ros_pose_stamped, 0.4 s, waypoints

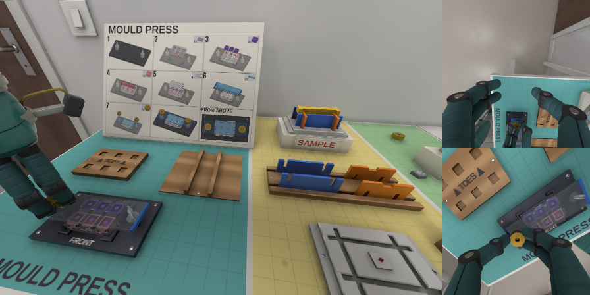R 400 189 49, 0 0 -100, -79 -61 0, 17, tips 0 -17 145, 12 16 146, -12 17 146. L 451 367 139, 0 0 -100, 94 -35 0, 50, tips 0 34 146, 12 -33 146, -12 -32 146. Base. Head -12 34. Camera 195 -18 242, 81 -17 -57, -20 -98 0
right_pose: {position: {x: 0.3998, y: 0.1892, z: 0.0489}, orientation: {x: 0.899, y: -0.439, z: -0.001, w: 0.000}}
right_gripper: {position: 0.0168}
right_thumb: {thumb_x: 0.0000, thumb_y: -0.0174, thumb_z: 0.1448}
right_index: {index_x: 0.0115, index_y: 0.0160, index_z: 0.1463}
right_middle: {middle_x: -0.0115, middle_y: 0.0171, middle_z: 0.1459}
left_pose: {position: {x: 0.4512, y: 0.3666, z: 0.1386}, orientation: {x: -0.821, y: -0.572, z: -0.002, w: 0.001}}
left_gripper: {position: 0.0497}
left_thumb: {thumb_x: 0.0000, thumb_y: 0.0341, thumb_z: 0.1455}
left_index: {index_x: 0.0115, index_y: -0.0331, index_z: 0.1463}
left_middle: {middle_x: -0.0115, middle_y: -0.0325, middle_z: 0.1463}
base: {forward: 0.0000, left: 0.0000, turn_left: 0.000}
head: {pan: -0.202, tilt: 0.601}

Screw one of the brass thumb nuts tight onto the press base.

right_pose: {position: {x: 0.3994, y: 0.1873, z: 0.0489}, orientation: {x: 0.591, y: -0.807, z: -0.001, w: 0.000}}
right_gripper: {position: 0.0018}
right_thumb: {thumb_x: 0.0000, thumb_y: -0.0055, thumb_z: 0.1409}
right_index: {index_x: 0.0115, index_y: 0.0061, index_z: 0.1433}
right_middle: {middle_x: -0.0115, middle_y: 0.0073, middle_z: 0.1430}
left_pose: {position: {x: 0.4511, y: 0.3668, z: 0.1395}, orientation: {x: -0.821, y: -0.572, z: -0.003, w: 0.001}}
left_gripper: {position: 0.0489}
left_thumb: {thumb_x: 0.0000, thumb_y: 0.0345, thumb_z: 0.1456}
left_index: {index_x: 0.0115, index_y: -0.0326, index_z: 0.1463}
left_middle: {middle_x: -0.0115, middle_y: -0.0327, middle_z: 0.1462}
base: {forward: -0.0001, left: 0.0000, turn_left: 0.000}
